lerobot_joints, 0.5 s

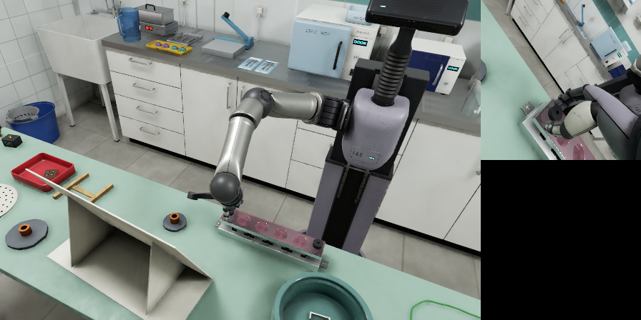R joints 116 39 41 67 125 108 4, 472 -309 76, 0 0 -100, -99 -16 -1, 32, tips 13 17 104, 20 62 106, 6 62 105, -8 34 55. Torso joints 729. Base. Camera 1069 -37 765, -73 -31 -61, -42 91 5
{"j1.pos": 116.3, "j2.pos": 39.5, "j3.pos": 40.9, "j4.pos": 67.2, "j5.pos": 125.1, "j6.pos": 107.8, "j7.pos": 4.3, "grip.pos": 40, "thumb_x.pos": 12.8, "thumb_y.pos": 16.8, "thumb_z.pos": 104.4, "index_x.pos": 20.4, "index_y.pos": 61.7, "index_z.pos": 105.9, "middle_x.pos": 5.6, "middle_y.pos": 61.8, "middle_z.pos": 105.5, "ring_x.pos": -8.4, "ring_y.pos": 33.9, "ring_z.pos": 55.3, "t1.pos": 729.1, "forward.pos": 0.0, "left.pos": 0.0, "turn_left.pos": 0.0}

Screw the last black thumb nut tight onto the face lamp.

{"j1.pos": 130.3, "j2.pos": 48.2, "j3.pos": 37.0, "j4.pos": 102.5, "j5.pos": 87.0, "j6.pos": 93.3, "j7.pos": -41.0, "grip.pos": 40, "thumb_x.pos": 12.7, "thumb_y.pos": 17.0, "thumb_z.pos": 104.4, "index_x.pos": 20.4, "index_y.pos": 61.0, "index_z.pos": 105.4, "middle_x.pos": 5.5, "middle_y.pos": 61.6, "middle_z.pos": 105.5, "ring_x.pos": -8.3, "ring_y.pos": 33.9, "ring_z.pos": 55.4, "t1.pos": 728.2, "forward.pos": 0.0, "left.pos": 0.0, "turn_left.pos": 0.0}
